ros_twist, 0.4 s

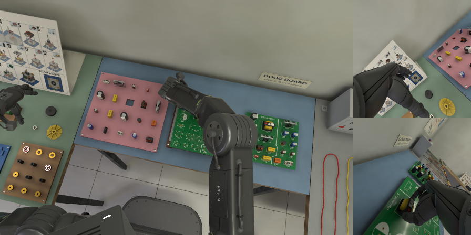R 531 -82 52, 0 -2 -100, -2 -100 2, 19, tips 13 17 104, 13 61 105, 6 38 53, -8 36 47, -18 35 43. L 379 442 208, 0 0 -100, -100 0 0, 81, tips 13 10 103, 18 -89 104, 3 -90 105, -11 -90 102, -24 -88 86. Base. Camera 178 -71 1009, 31 7 -95, 21 -98 0

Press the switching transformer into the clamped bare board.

right_twist: {linear: {x: 0.000, y: -0.001, z: -0.011}, angular: {x: 0.00, y: 0.00, z: 0.00}}
right_gripper: {position: 0.005}
right_thumb: {thumb_x: 0.000, thumb_y: 0.003, thumb_z: 0.000}
right_index: {index_x: 0.000, index_y: 0.000, index_z: 0.000}
right_middle: {middle_x: 0.000, middle_y: 0.000, middle_z: 0.000}
right_ring: {ring_x: 0.000, ring_y: 0.000, ring_z: 0.000}
right_little: {little_x: -0.001, little_y: 0.000, little_z: -0.003}
left_twist: {linear: {x: 0.000, y: 0.000, z: 0.000}, angular: {x: 0.00, y: 0.00, z: 0.00}}
left_gripper: {position: 0.081}
left_thumb: {thumb_x: 0.000, thumb_y: 0.000, thumb_z: 0.000}
left_index: {index_x: 0.000, index_y: 0.000, index_z: 0.000}
left_middle: {middle_x: 0.000, middle_y: 0.000, middle_z: 0.000}
left_ring: {ring_x: 0.000, ring_y: 0.000, ring_z: 0.000}
left_little: {little_x: 0.000, little_y: 0.000, little_z: 0.000}
cmd_vel: {linear: {x: 0.000, y: 0.000}, angular: {z: 0.000}}
